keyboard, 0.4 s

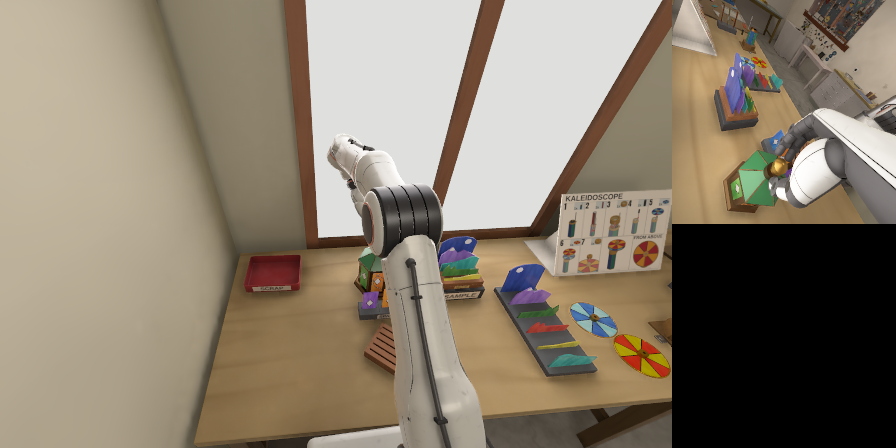R 135 606 642, 0 100 1, 71 1 -71, 40, tips 21 36 177, 34 97 178, 9 97 178, -14 57 94, -31 56 85. Base. Camera 819, 0 64 77, 100 0 0

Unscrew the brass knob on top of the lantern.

> a1 w1 e14 x1
